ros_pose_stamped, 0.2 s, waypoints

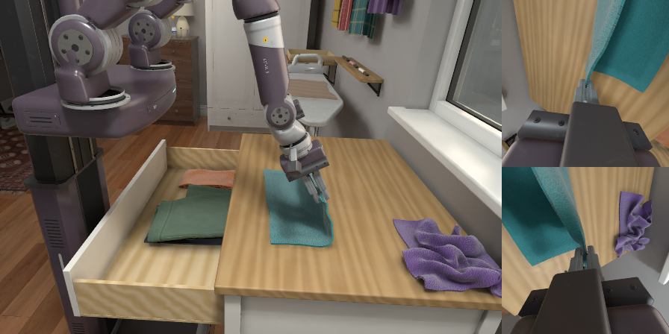R 542 -164 281, 49 2 -87, 87 2 49, 11. L 521 185 279, 48 0 -88, -88 -3 -48, 3. Base. Camera 404 -870 680, -3 90 -43, 100 5 3
right_pose: {position: {x: 0.5424, y: -0.1641, z: 0.2810}, orientation: {x: 0.677, y: 0.692, z: 0.184, w: 0.172}}
right_gripper: {position: 0.0109}
left_pose: {position: {x: 0.5210, y: 0.1846, z: 0.2790}, orientation: {x: -0.695, y: 0.674, z: -0.178, w: 0.174}}
left_gripper: {position: 0.0027}
base: {forward: 0.0000, left: 0.0000, turn_left: 0.000}

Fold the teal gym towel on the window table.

right_pose: {position: {x: 0.5281, y: -0.1651, z: 0.2723}, orientation: {x: 0.669, y: 0.691, z: 0.201, w: 0.186}}
right_gripper: {position: 0.0060}
left_pose: {position: {x: 0.5031, y: 0.1848, z: 0.2698}, orientation: {x: -0.693, y: 0.668, z: -0.195, w: 0.186}}
left_gripper: {position: 0.0000}
